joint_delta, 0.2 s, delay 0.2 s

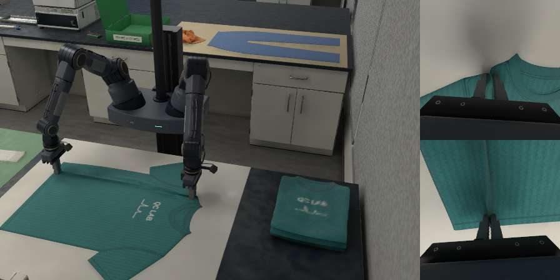R joints -7 59 -34 89 18 34 -115, 507 -298 15, 0 0 -100, 100 0 0, 4. L joints 7 54 -18 87 -8 35 79, 509 330 15, 0 -1 -100, 100 -1 0, 14. Torso joints 573. Base. Camera 1796 743 1128, -82 -22 -53, -26 97 0

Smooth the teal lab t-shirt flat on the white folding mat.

R502503501500500498500497 L501500501499500501499486 B500500500
